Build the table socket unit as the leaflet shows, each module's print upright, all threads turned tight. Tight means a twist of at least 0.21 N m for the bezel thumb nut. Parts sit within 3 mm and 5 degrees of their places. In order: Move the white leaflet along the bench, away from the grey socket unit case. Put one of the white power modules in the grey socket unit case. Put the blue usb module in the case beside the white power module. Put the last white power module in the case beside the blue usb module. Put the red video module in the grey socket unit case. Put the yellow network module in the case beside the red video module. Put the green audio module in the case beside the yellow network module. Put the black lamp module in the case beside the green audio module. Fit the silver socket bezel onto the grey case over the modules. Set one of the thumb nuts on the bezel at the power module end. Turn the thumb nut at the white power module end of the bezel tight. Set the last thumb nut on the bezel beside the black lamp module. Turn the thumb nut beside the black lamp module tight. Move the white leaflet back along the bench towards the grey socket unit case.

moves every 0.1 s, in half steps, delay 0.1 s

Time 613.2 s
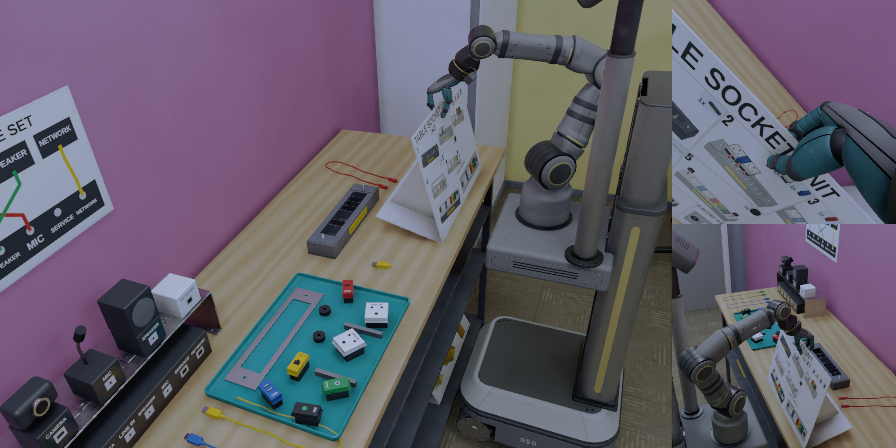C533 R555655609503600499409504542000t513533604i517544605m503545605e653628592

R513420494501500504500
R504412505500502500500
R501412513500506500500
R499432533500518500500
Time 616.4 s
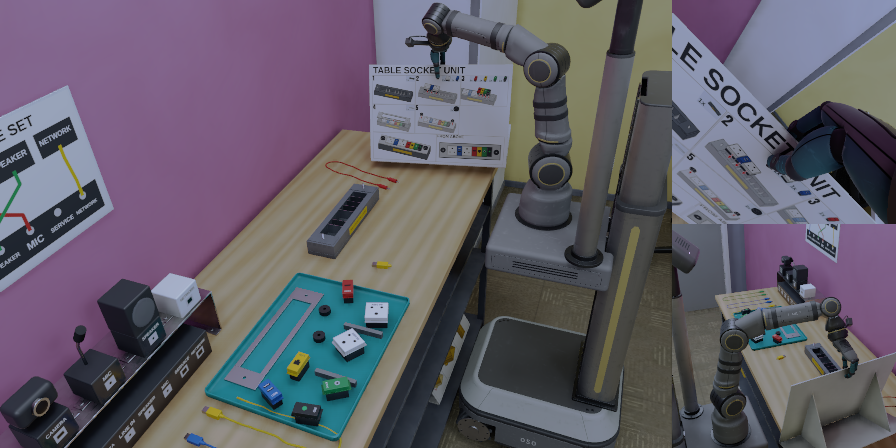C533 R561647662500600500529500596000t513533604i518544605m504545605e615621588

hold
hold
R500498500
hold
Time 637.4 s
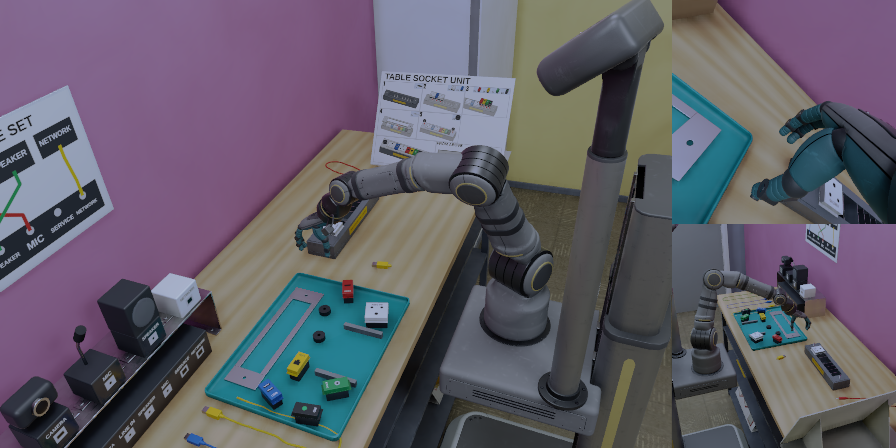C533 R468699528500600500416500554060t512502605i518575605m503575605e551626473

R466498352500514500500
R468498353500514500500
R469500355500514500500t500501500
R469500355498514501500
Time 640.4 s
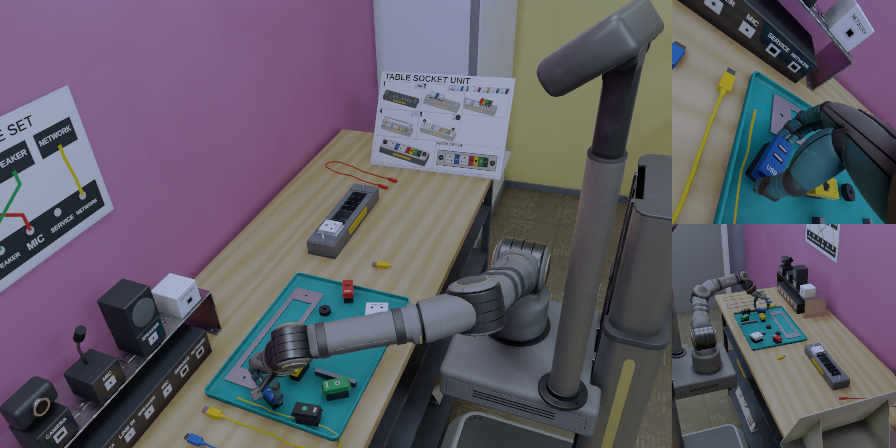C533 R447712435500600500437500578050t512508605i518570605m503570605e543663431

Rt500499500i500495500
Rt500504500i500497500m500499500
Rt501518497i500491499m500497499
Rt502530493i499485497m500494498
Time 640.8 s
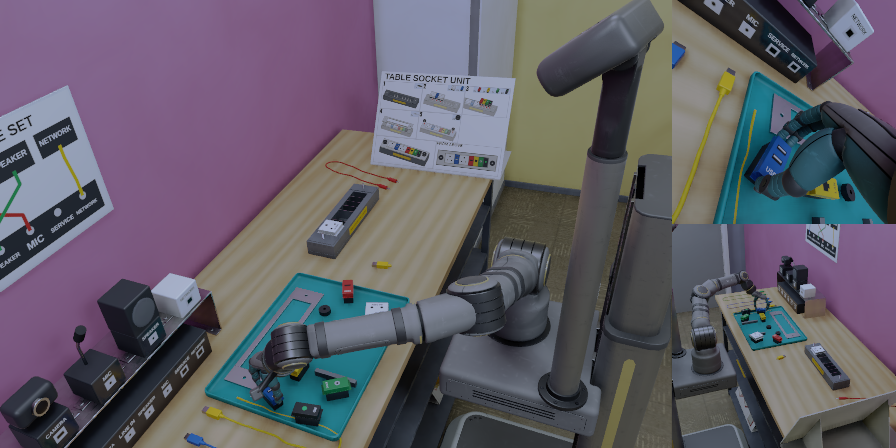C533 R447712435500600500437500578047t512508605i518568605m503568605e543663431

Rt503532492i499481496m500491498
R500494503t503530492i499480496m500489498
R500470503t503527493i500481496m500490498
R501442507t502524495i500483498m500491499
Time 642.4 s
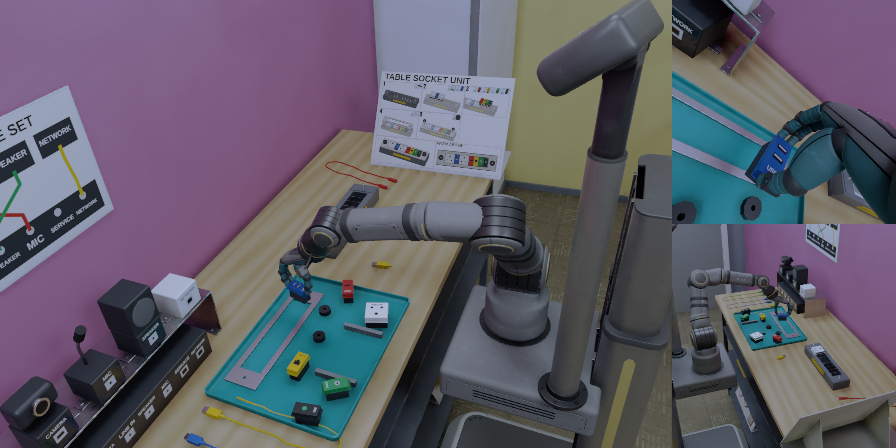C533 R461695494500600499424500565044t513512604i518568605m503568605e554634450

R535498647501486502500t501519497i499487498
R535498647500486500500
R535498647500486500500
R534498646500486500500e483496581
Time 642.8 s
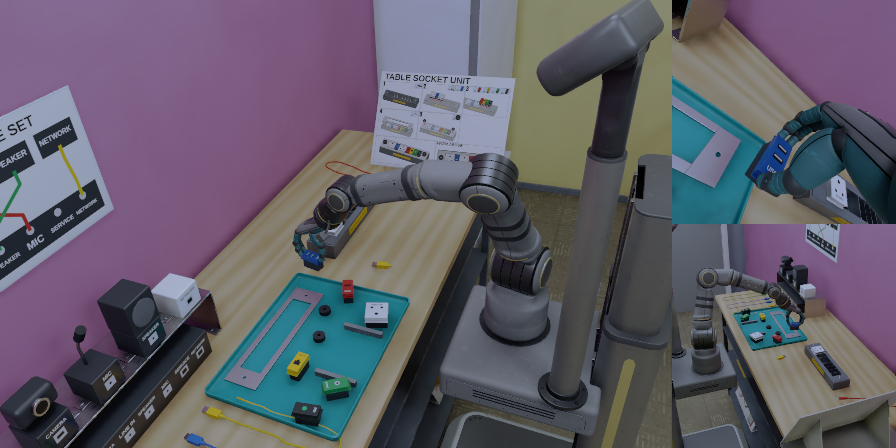C533 R468696521500600499418500557044t513512604i518568605m503568605e554626469

R535498647501488502500e472506572
R536498649501488502500e463514570
R536500649502486499500
R535504644500486500500
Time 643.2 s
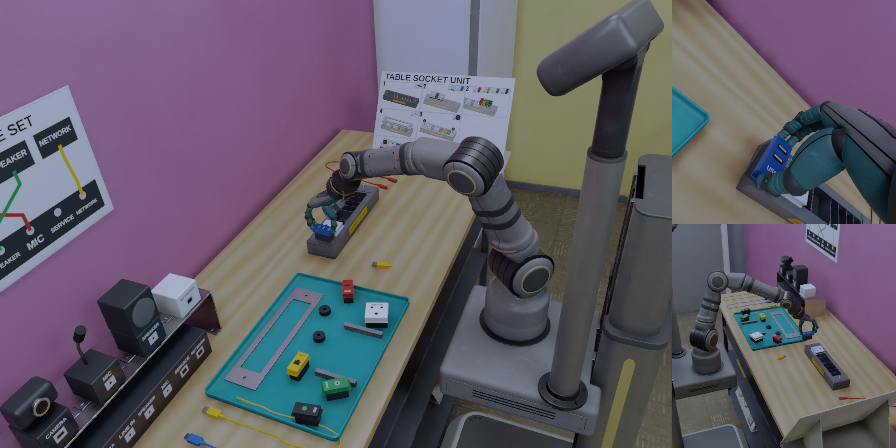C533 R474695548500600499413500550044t512512605i518568605m503568605e549626483

R531510621500488500500
R525514592501492502500
R515510551
R506504522
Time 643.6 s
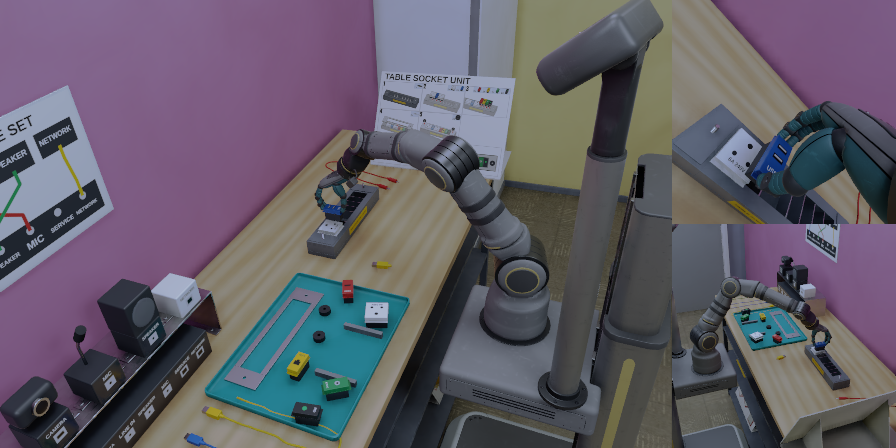C533 R479696569500600499410501543044t512512605i517568605m503568605e542632497

R501500504
hold
hold
R500504500
R500508500
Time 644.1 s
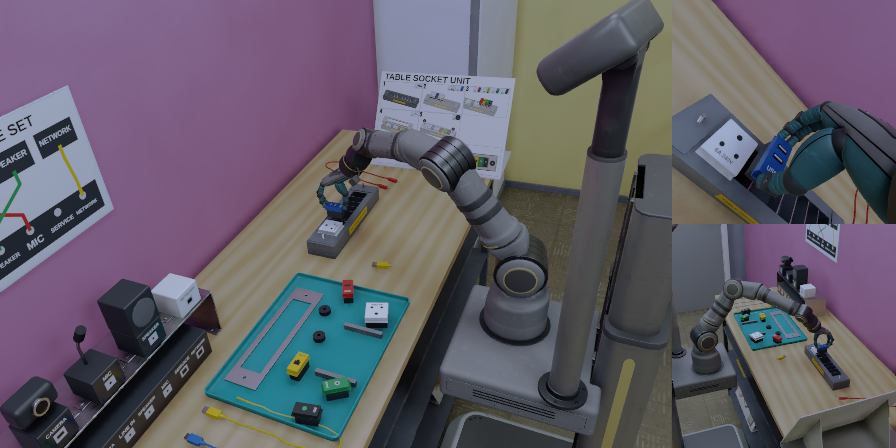C533 R480697574500600500409500542044t512512605i517568605m503568605e542633499

R501518502
R501524502
R500526500
R500524500
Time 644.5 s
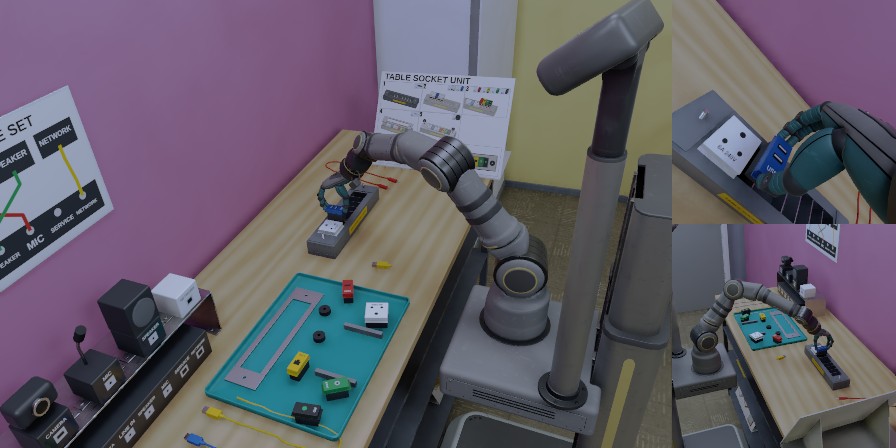C533 R480700574500600500410500543044t512512605i517568605m503568605e541633499

R500526500
R500528500
R498526501
R501520502
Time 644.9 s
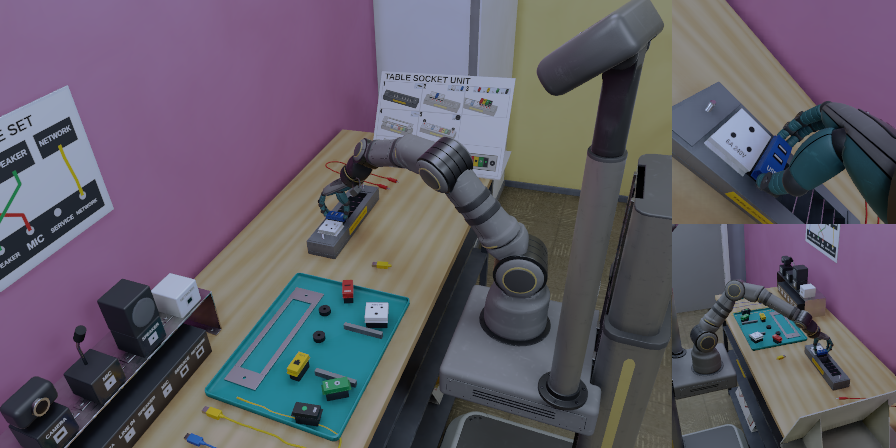C533 R480705574500600500409500542044t512511605i518568605m503568605e540634500

R501512502
hold
hold
R500500503t501514498i500491499m501496499
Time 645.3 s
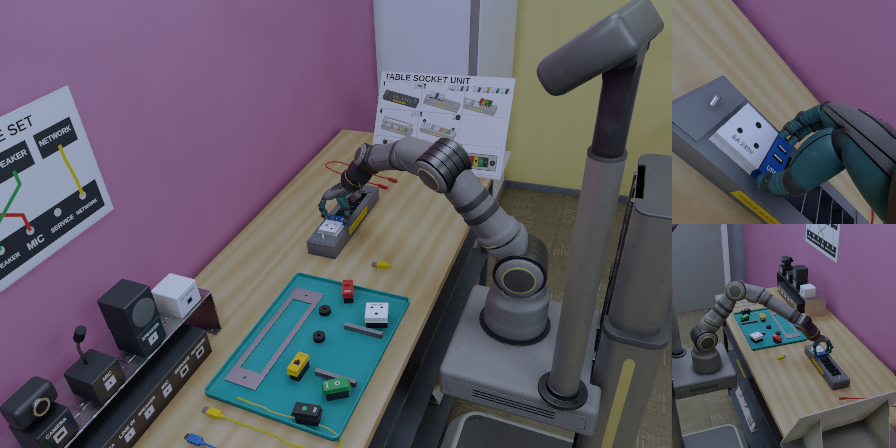C533 R480708573500600500409500542044t513511605i518567605m503568605e540634500

R500498503t500505500i500497500m500499500
Rt500499500i500501500m500501500
R500496500t500499500i500501500
R502476499500498500500t500499500i500502500m500502500
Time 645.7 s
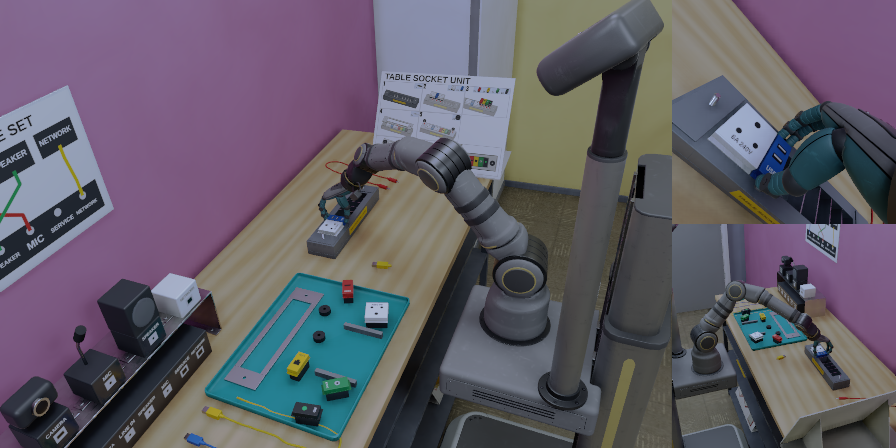C533 R480708574500600500409500543046t513510605i518568605m503569605e540635500

R504456489500492500500t500498500i500502500m500503500e509488486
R510450454500472500500t500494500i500506500m500506500
R520464414500448500500t500493500
R528480386500428500500t500495500
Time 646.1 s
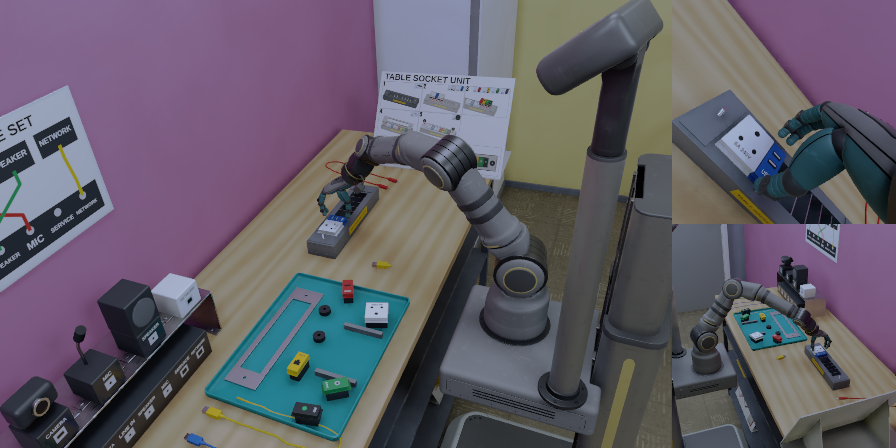C533 R481702571500600500407500536052t513507605i518572605m503572605e542632498

R532492372499420498500t500498500
R532498366499418498500
R532500366499416498500
R532500366497416500500
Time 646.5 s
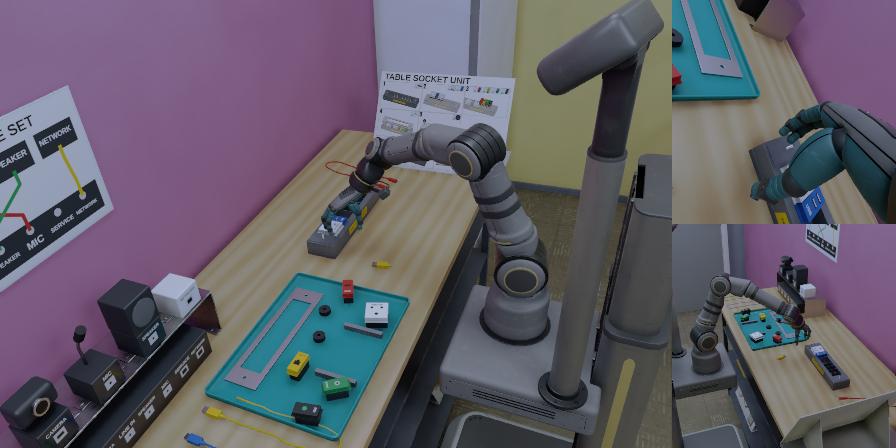C533 R486699548500600501401500489060t513503605i518575605m503575605e554625494

R532500366497416500500
R534500365499416498500
R532500366499416498500
R533500368499416498500
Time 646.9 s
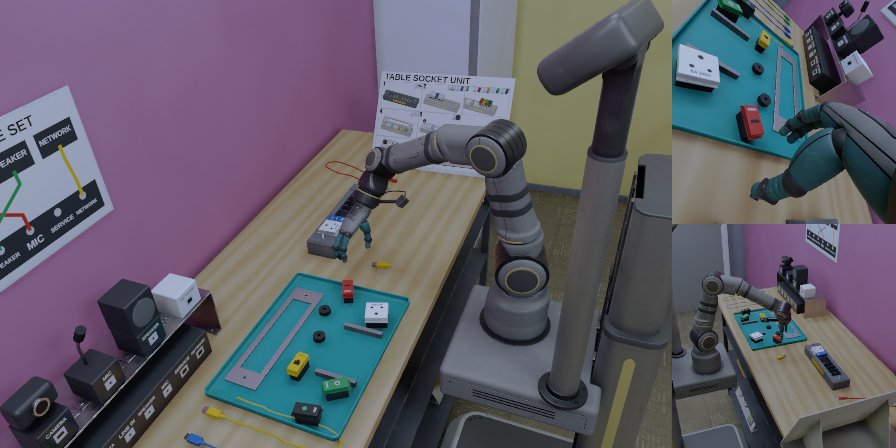C533 R493699520500600501424500435060t513503605i518575605m503576605e562622490

R533502368499416498500
R533506370499418498500
R530512382499426498500
R520524411499444498500
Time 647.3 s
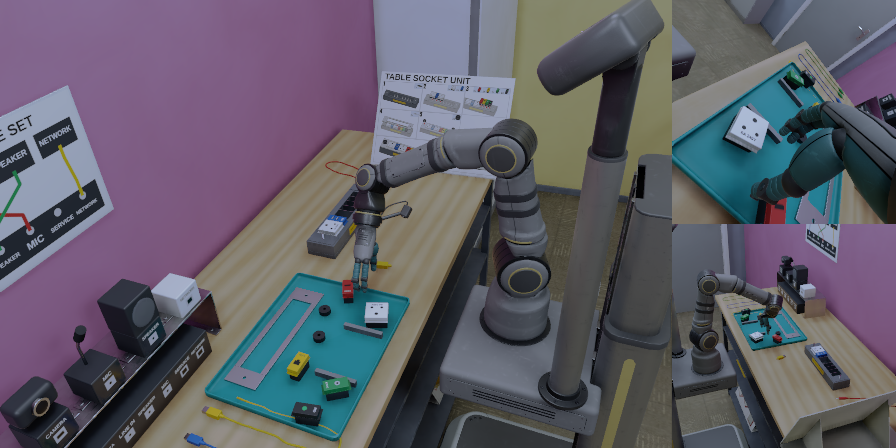C533 R499700495500600501468501405060t513503605i518575605m503576605e567621487

R514532443499464498500
R506524473
R503512492
hold
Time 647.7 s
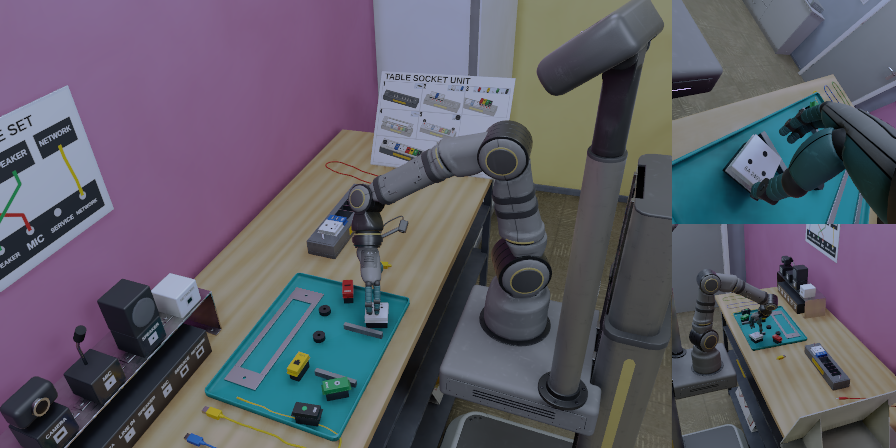C533 R502704485500600500489500401060t513503605i518575605m503576605e565621486

hold
hold
R500516503
R503532503
R503540503
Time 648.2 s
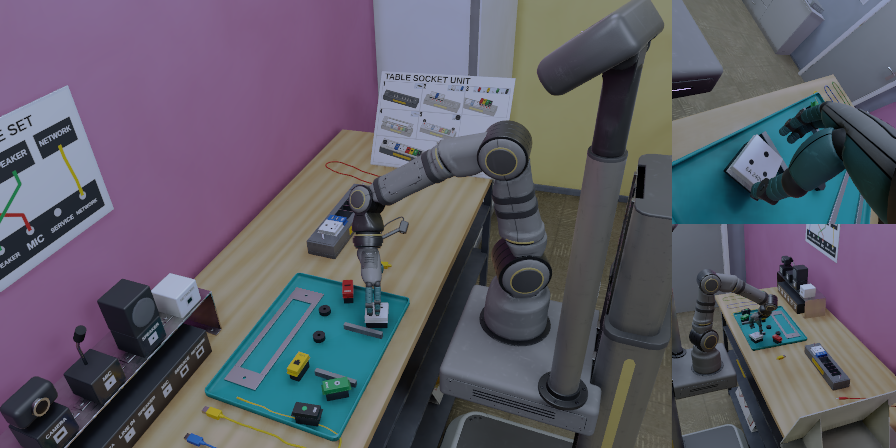C533 R502705485500600500489500401060t513503605i518575605m503576605e565621486

R503534503
R501520502
hold
hold
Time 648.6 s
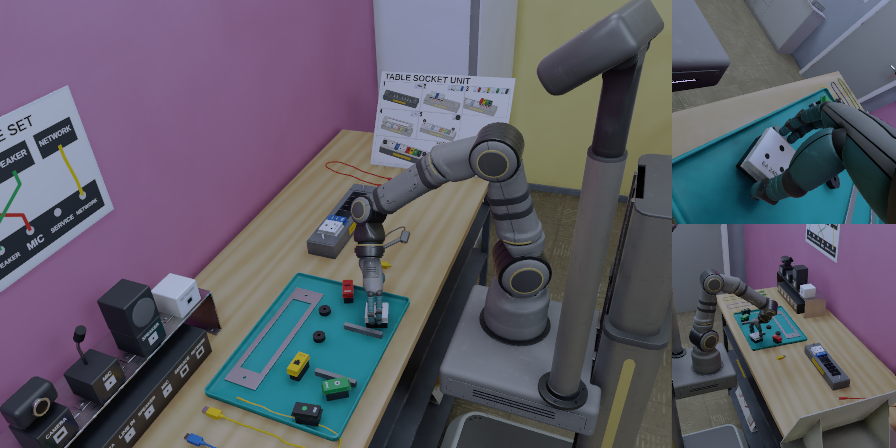C533 R502712486500600500489500401060t513503605i518575605m503576605e562622486

hold
Rt500505500i500494500m500494500
Rt500510500i500490500m500490500
Rt500503500i500498500m500499500
Rt501513499i499493499m500497499
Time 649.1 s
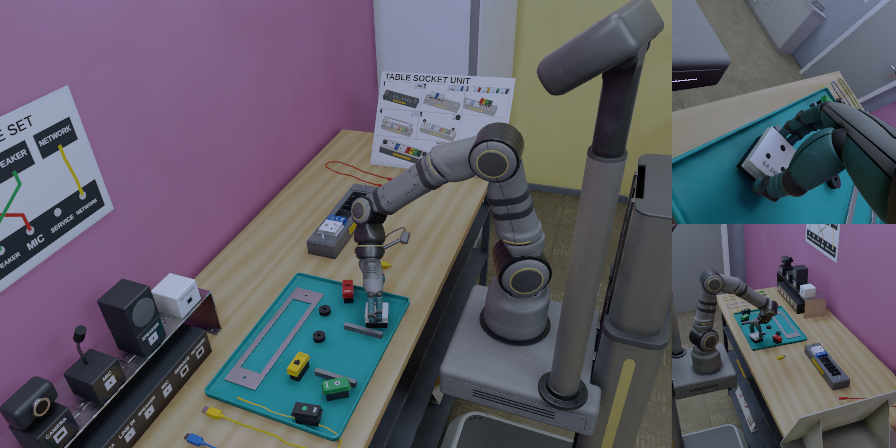C533 R502712485500600500489500401051t513507605i518570605m503571605e562622486

Rt501522496i499487498m500494498
Rt502530493i499480497m500489498
R498484501t502527493
R498456501t502528493i500478496m500487498
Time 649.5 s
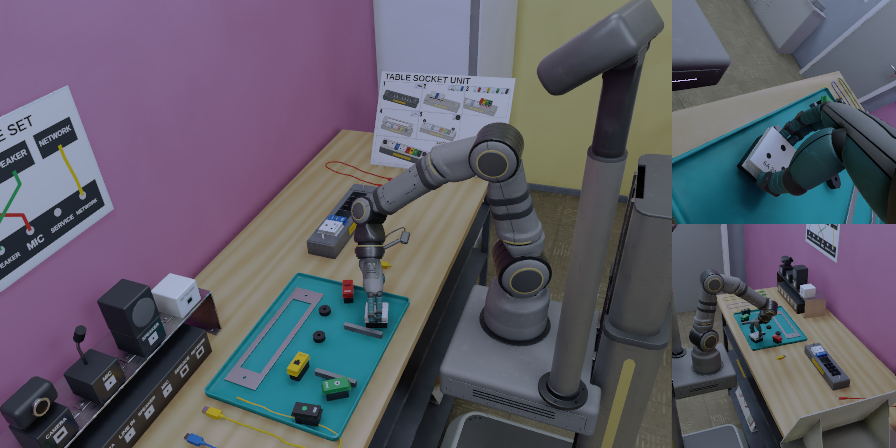C533 R502712485500600500489500401043t513512604i517568605m503569605e562622486

R496428520498510501500t502526494i500479496m501489498
R491412550498528501500t501523495i500482497
R482424590500550500500t501520496i500486498m500492499
R477456620500568500500t501516497i500489498m500494499
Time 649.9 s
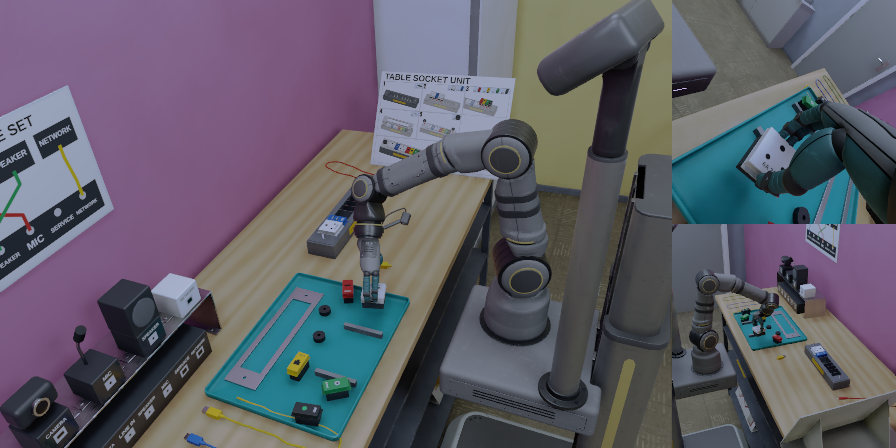C533 R501699491499600500478500402043t513511605i518567605m504568605e567621486

R473486640500578500500t500513498i499491499m500495499
R473498648500582500500t500511498i499492499
R473500648500584500500
R473500648500584500500t501516498i500490499
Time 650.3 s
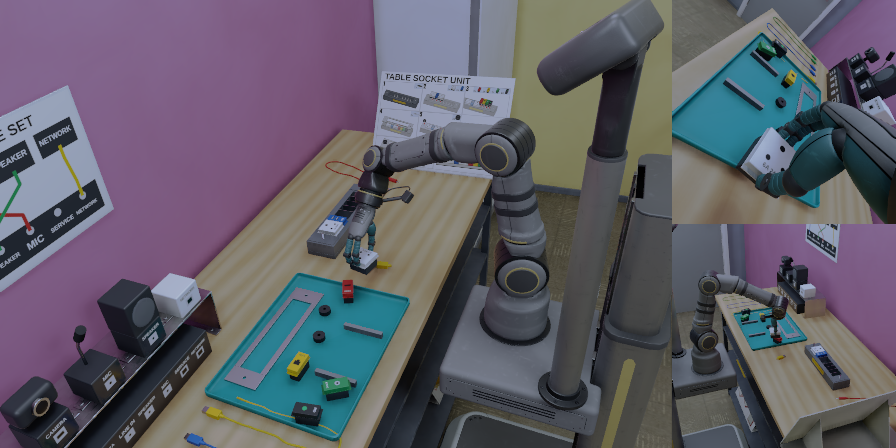C533 R496695517500600500434500425044t513510604i517567605m504568605e566621489

R471502650500584500500t501520497i500487498m500494499e452516521
R471502650503584500500t502522497i500486498m500493499
R471500650503584500500
R473500648503584500500
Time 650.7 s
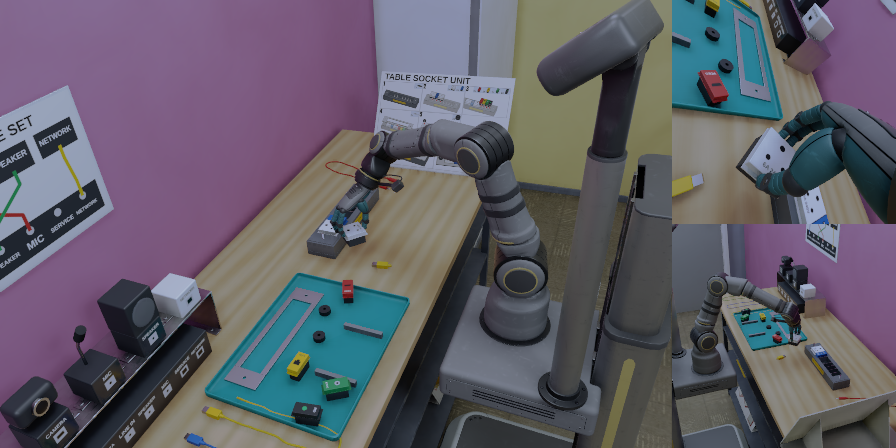C533 R492695541500600499407500464044t513511604i518567605m504568605e558624493

R473502648501582502500t501520497i499487498
R473504646501582502500t501519497
R476508627503572500500
R481512596503554500500t501518497i500488498m500494499
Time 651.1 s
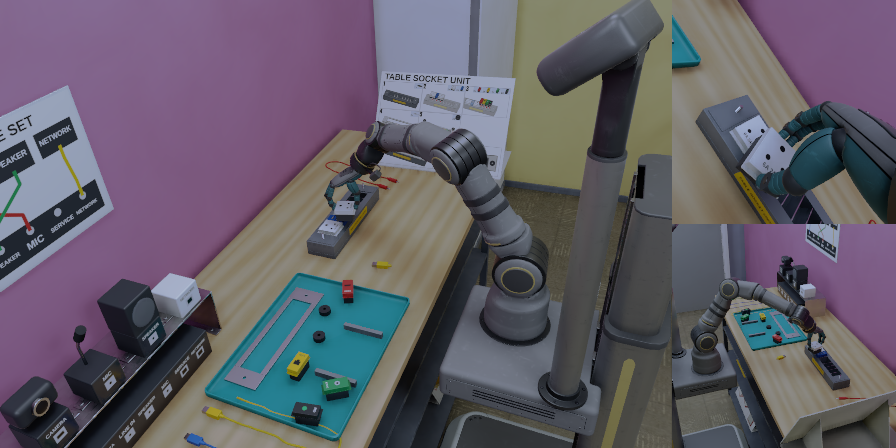C533 R486696572500600499403500523044t513511605i517567605m503568605e547630500

R486514560503534500500
R492508528
hold
hold
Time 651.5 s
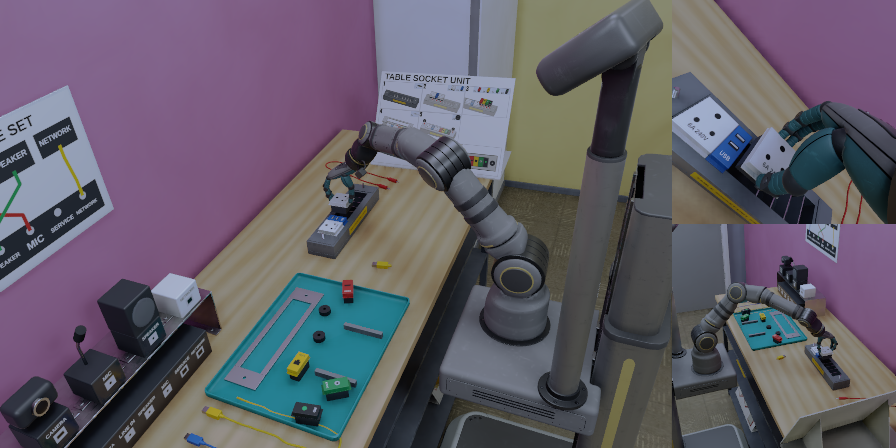C533 R484698582500600500409500542044t513511605i518567605m503568605e541635504

R500500500
hold
R500502500
R498506501
R498512501
R500520500e492506499
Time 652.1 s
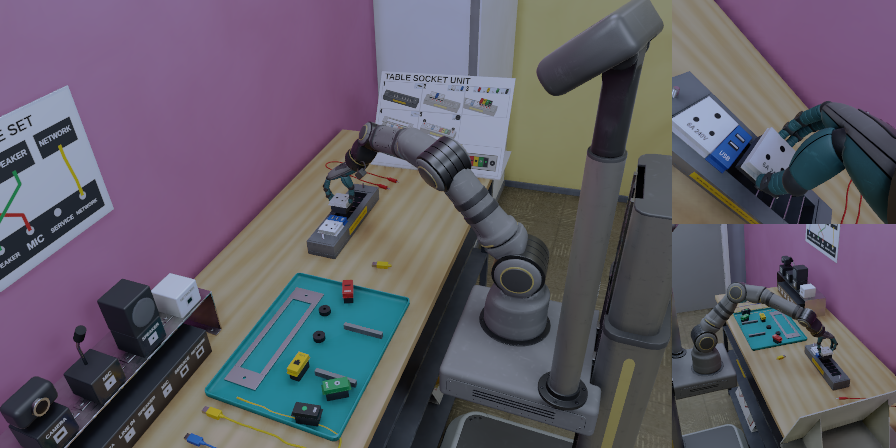C533 R484698582500600500409500542044t513511605i518567605m503568605e541635504

R500526500
R500526500
R500526500
R500526500
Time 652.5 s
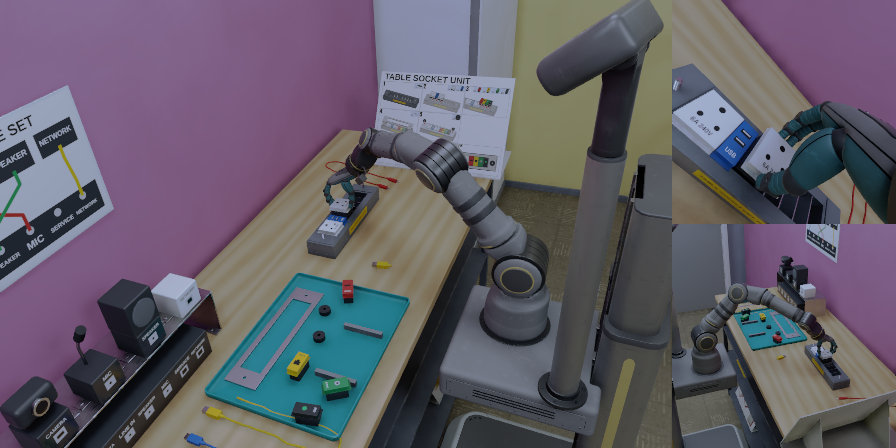C533 R484702582500600500409500542044t513511605i518567605m503568605e539637504

R500526500
R500524500
R500516500
hold
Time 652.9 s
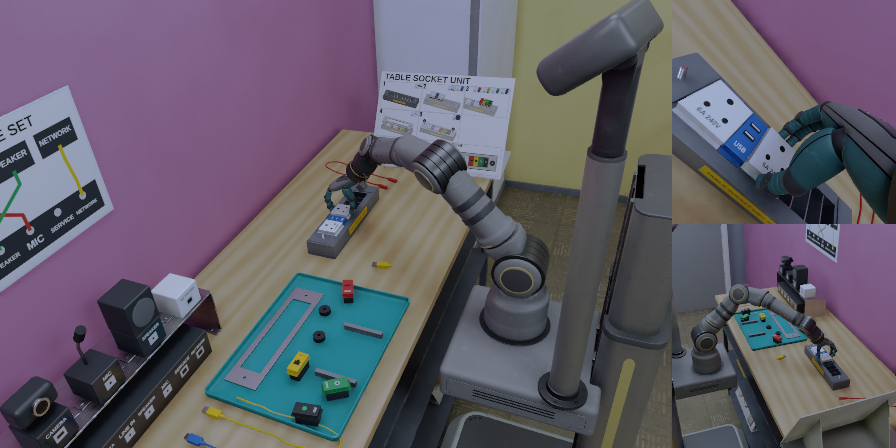C533 R484707582500600500409500542044t513511605i518567605m503568605e539637505

R500502500
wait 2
Rt501509499i500494499m500497499
R501500502t501500500i500499500m500499500
Rt500499500i500501500m500501500
R500494500t500499500i500502500m500502500
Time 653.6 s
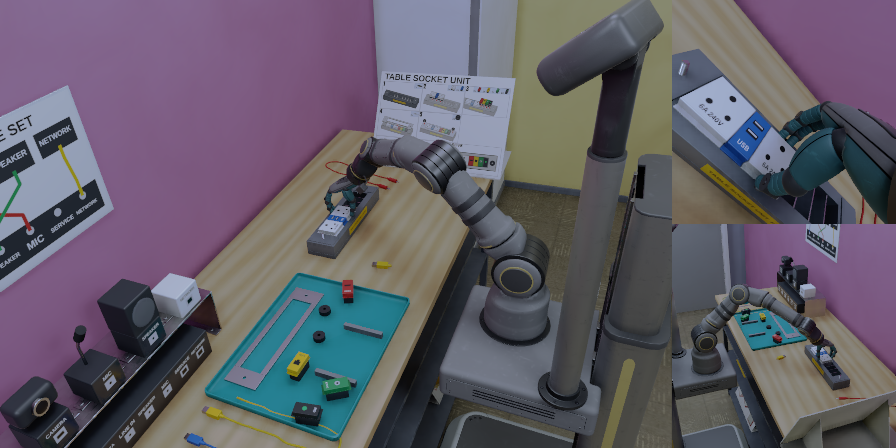C533 R484708582500600500409500542045t513510605i518567605m503568605e538638505

R499474498500502500500t500499500i500502500m500503500
R499454490500506500500t500498500i500503500m500503500
R501450452502522499500t500493500i500506500m500506500
R502462411504538499500t500495500i500506500
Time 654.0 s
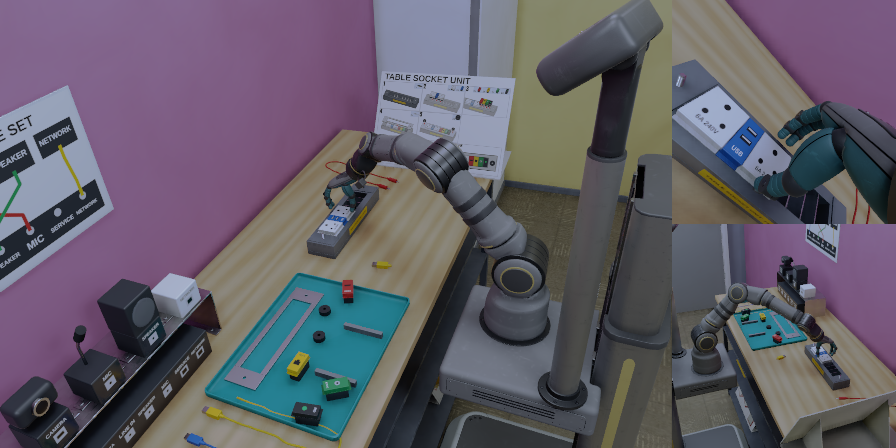C533 R484704581500600500410500543050t513508605i518570605m503571605e539636504

R502480384506548498500e537452381
R503494381505552496500e526472377
R501502382503552495500e508498369
R503502381503554495500e490524355
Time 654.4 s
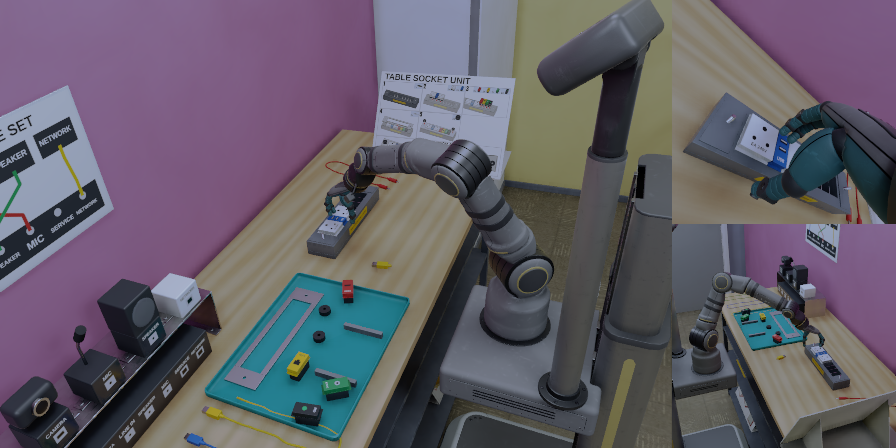C533 R484700560502600503428500569060t513503605i518576605m503575605e545628484

R503498375503556495500e480554337
R503494370503560495500
R502494365503560495500
R502498365503562495500
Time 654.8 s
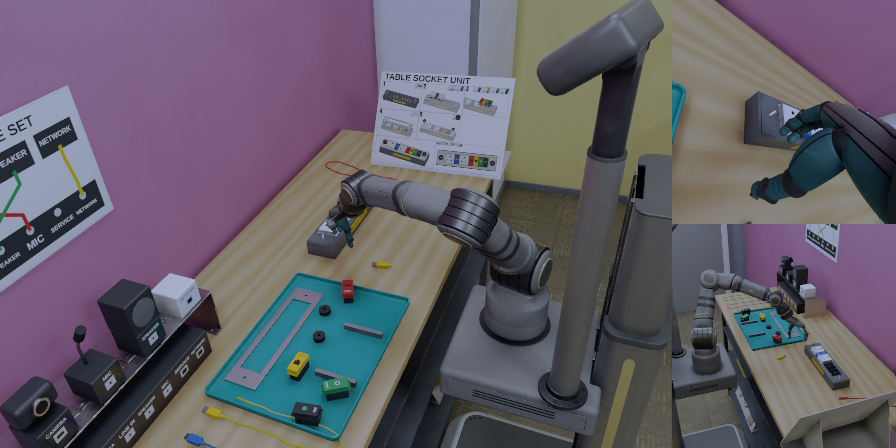C533 R485700536506600503457500590060t513503605i518576605m503575605e543636456

R502504368502560493500
R501512377502556493500
R502524408500542494500
R503534442499528496500
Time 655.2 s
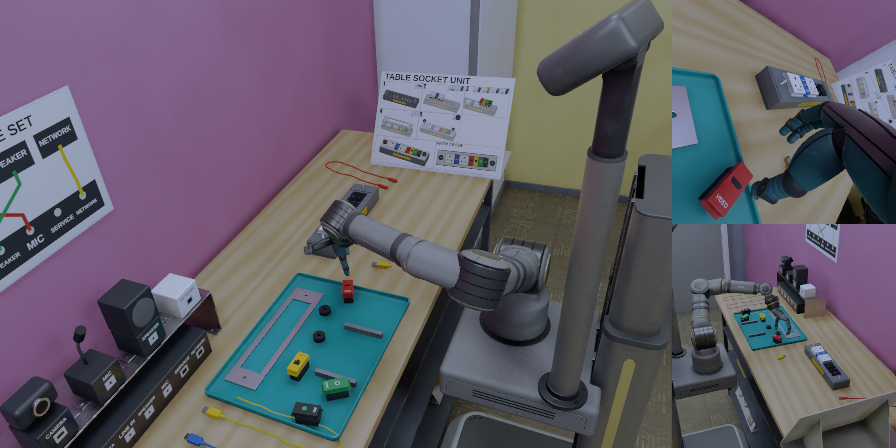C533 R486701512510599502493499600060t513503605i518576605m503575605e545653435

R500526473499514496500
R499512490
R500504500499502498500
hold
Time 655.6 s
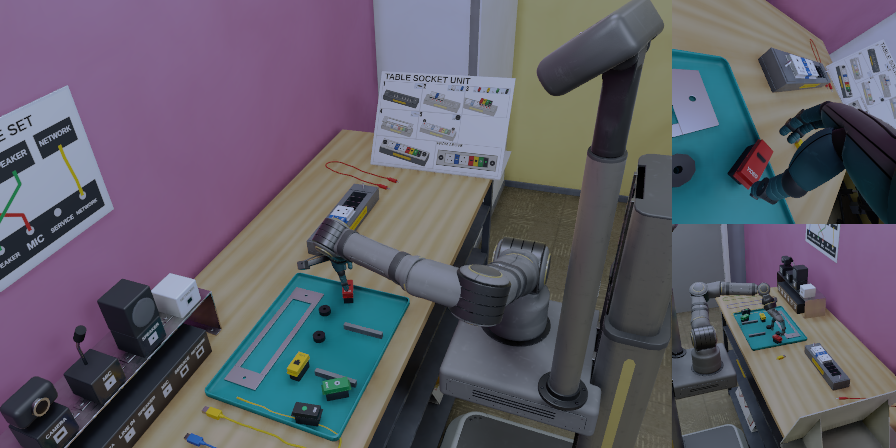C533 R486705507512599501502499600060t513503605i518576605m503575605e545659432

hold
hold
hold
R497516500500496500500
R494532500
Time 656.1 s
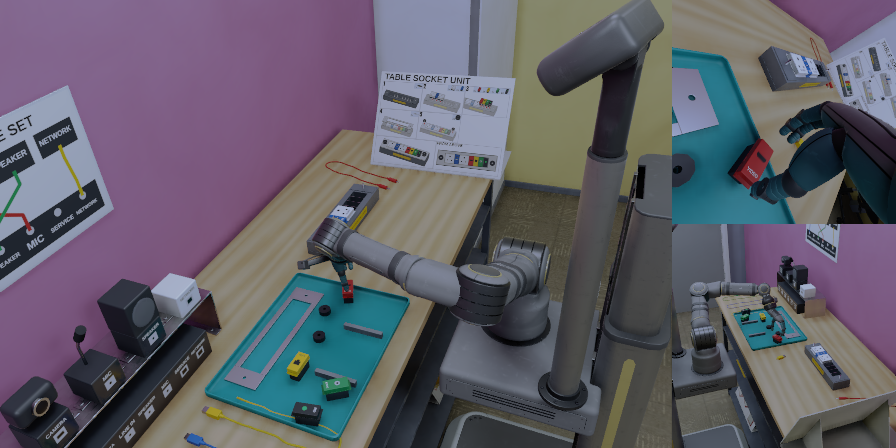C533 R486705507512599500502500600060t513503605i518576605m503575605e544659432

R496538501500496500500
R497534503
R500520503
hold
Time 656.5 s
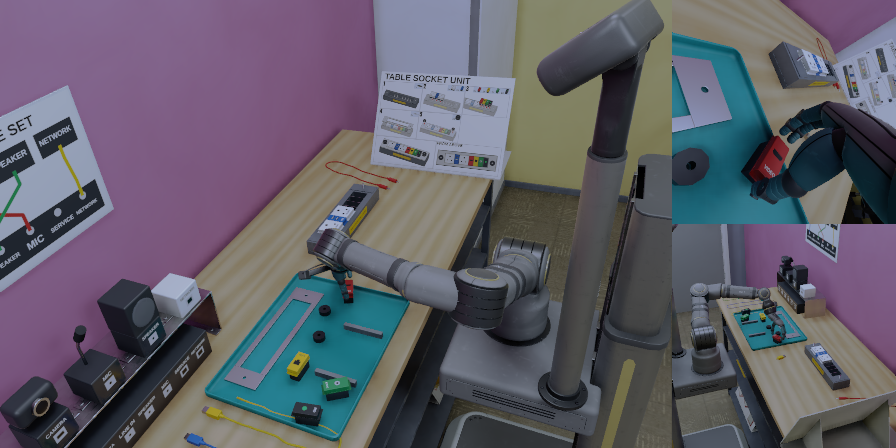C533 R485712507512599501500499600060t513503605i518576605m503575605e544660432

hold
R501500502
hold
Rt500502500i500497500m500497500
Rt500508500i500491500m500492500
Rt500502500i500498500m500499500
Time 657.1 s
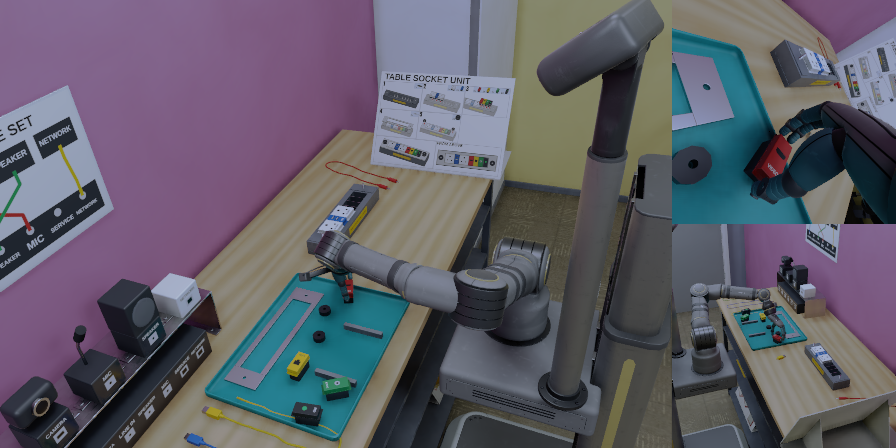C533 R485712507512599501500499600059t513503605i518575605m503575605e544661432

Rt500512500i500493500m500496500
Rt499502500i500496500m500496500
Rt499503500i500495500
Ri500499500m500499500
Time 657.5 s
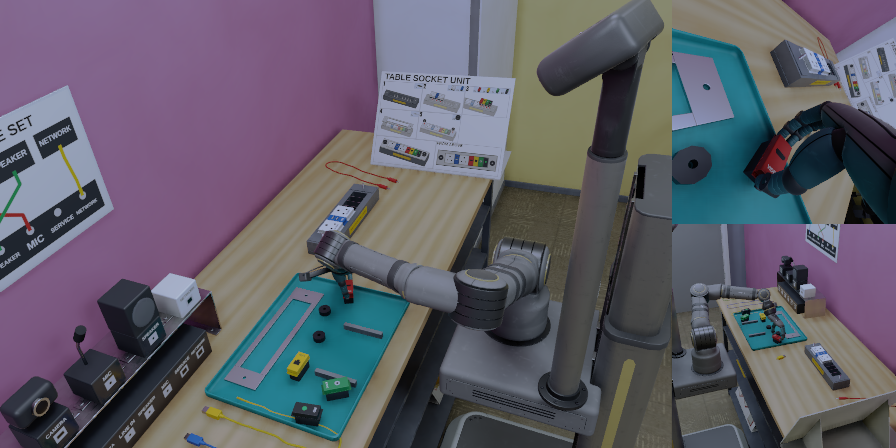C533 R485712507512599501500499600046t513510605i518569605m503570605e544661432

Rt501514498i500493499m500498499
Rt502526495i499486498m500494499
Rt503531492i499481496m500491498
R500494503t503528493
R500470503498500501500i500480496m500489498e501496502
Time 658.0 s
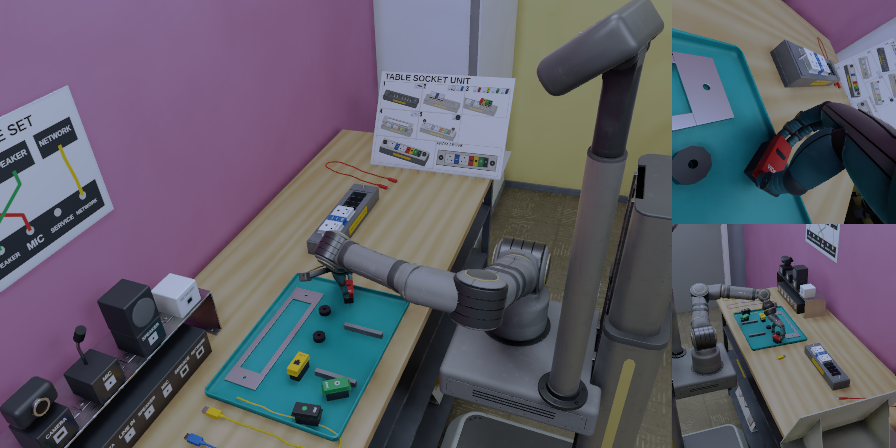C533 R485712507512599501500499600043t513512604i518568605m503569605e544661432

R501442507498498501500t502525494i500482497m500490498
R500420534498486501500t501522495i500484497m501491498
R501414568499474498500t501519496i499486498m501493499
R504440608499458498500t501516497i499488498m500494499
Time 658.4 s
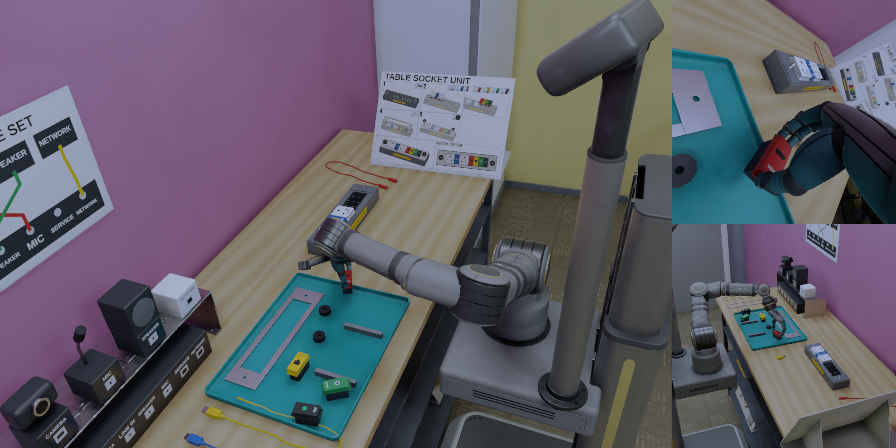C533 R485703508512599500497500600043t513512605i518568605m503568605e544658433

R505472634500448500500t501515498i499490499m500495499
R507494648500444500500t500514498
R505500652501442502500
R505502652501440502500t501516498
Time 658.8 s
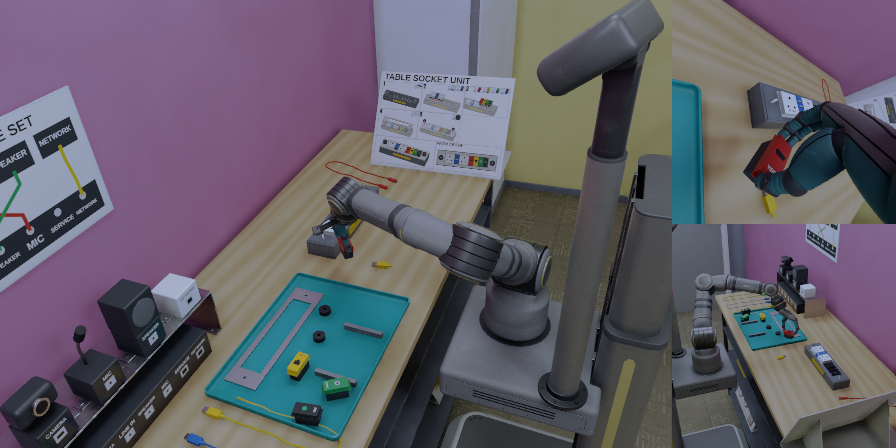C533 R486695531512599503467501594044t513511604i518568605m503568605e542643447

R507502651501440502500t501518497i500488498m500494499
R507500645501444502500t501520496i500487498m500493499e515454657
R504496639503446503500e504482642
R503496635501446502500e491508633
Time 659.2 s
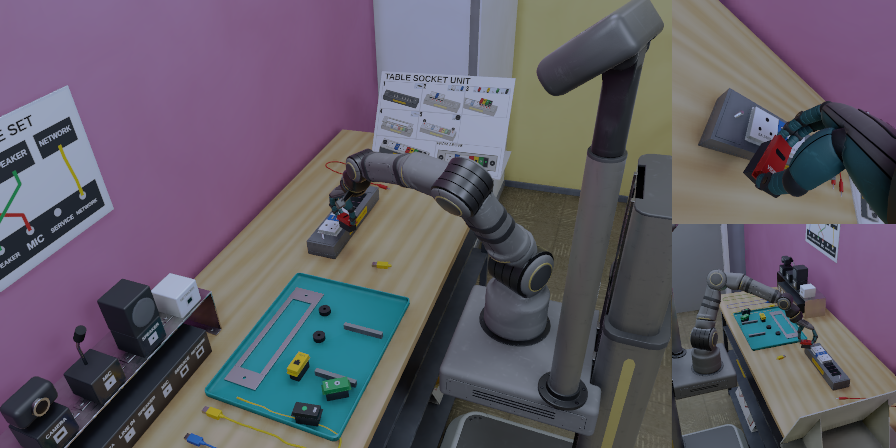C533 R487696559510599507435502576044t513511604i518567605m503568605e544629475

R503500635500446503500t501520497e484528631
R505508618500454503500t501519497
R502516591500464503500
R501514552500478503500
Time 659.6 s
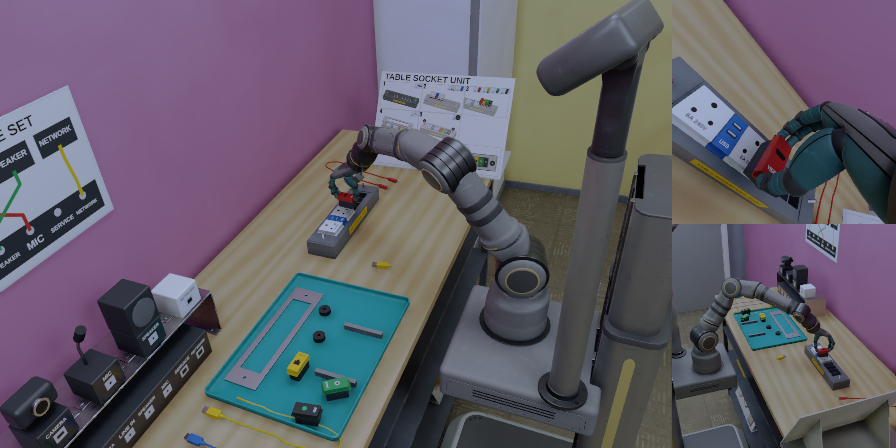C533 R488696584507599510414501550044t513511604i518567605m503568605e541633499

R498508523t501518497i499488499m500494499
hold
Rt501517497
Ri500489498
